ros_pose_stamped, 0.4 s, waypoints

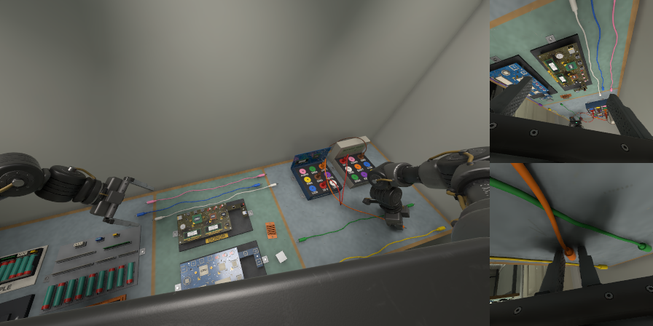R 275 -684 16, -38 -55 -74, 82 -57 0, 21. L 420 290 204, 0 -57 -82, 90 -35 24, 110. Base. Head -9 53. Camera 123 -11 765, 60 -9 -80, -15 -99 0
right_pose: {position: {x: 0.2748, y: -0.6840, z: 0.0156}, orientation: {x: 0.826, y: 0.433, z: -0.318, w: 0.167}}
right_gripper: {position: 0.0205}
left_pose: {position: {x: 0.4199, y: 0.2899, z: 0.2040}, orientation: {x: 0.805, y: 0.511, z: -0.161, w: 0.254}}
left_gripper: {position: 0.1100}
base: {forward: 0.0000, left: 0.0000, turn_left: 0.000}
head: {pan: -0.148, tilt: 0.921}

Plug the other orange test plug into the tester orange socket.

right_pose: {position: {x: 0.2749, y: -0.6840, z: 0.0146}, orientation: {x: 0.827, y: 0.433, z: -0.316, w: 0.166}}
right_gripper: {position: 0.0005}
left_pose: {position: {x: 0.4201, y: 0.2896, z: 0.2041}, orientation: {x: 0.805, y: 0.511, z: -0.161, w: 0.254}}
base: {forward: 0.0001, left: 0.0000, turn_left: 0.000}
